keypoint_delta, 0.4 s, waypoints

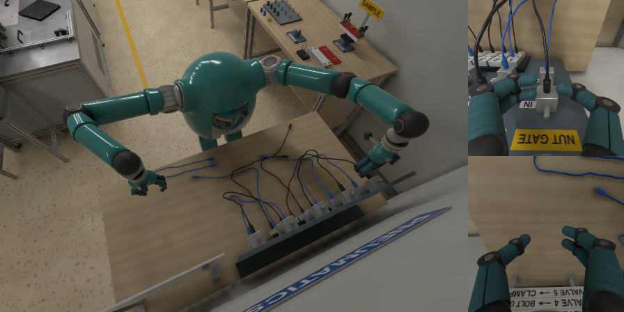R -304 798 270, 0 100 -1, 92 0 40, 50, tips 0 -34 146, 12 33 147, -12 33 147. L 484 674 303, 5 99 -12, 93 0 37, 26, tips 0 23 130, 12 -20 131, -12 -21 131. Base. Camera 974, 2 88 47, 100 -2 0

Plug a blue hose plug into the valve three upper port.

R500500500496500499504500502t500500500i500500500m500500500 L436488544499499482483500514t500499499i500499499m500499500 B500500500
